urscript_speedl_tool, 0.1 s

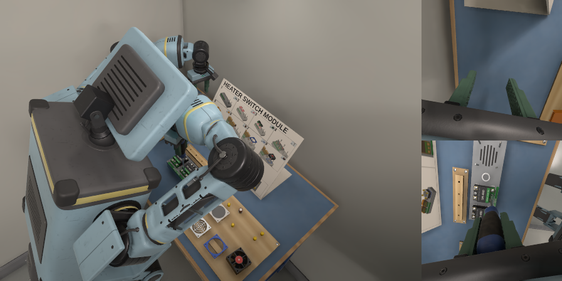R -75 771 611, 1 100 1, -48 1 -88, 29. L -16 847 1014, 1 100 0, -85 1 -52, 51. Base. Camera 973, 3 76 64, 100 -4 0

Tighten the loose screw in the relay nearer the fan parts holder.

speedl(in_tool([0.003, 0.009, -0.012, -0.02, 0.02, -1.74]), a=5) # right
rq_move(255) # right
speedl(in_tool([0.000, 0.000, 0.000, 0.00, 0.00, 0.00]), a=5) # left
rq_move(138) # left
set_base([0.000, 0.000, 0.00])
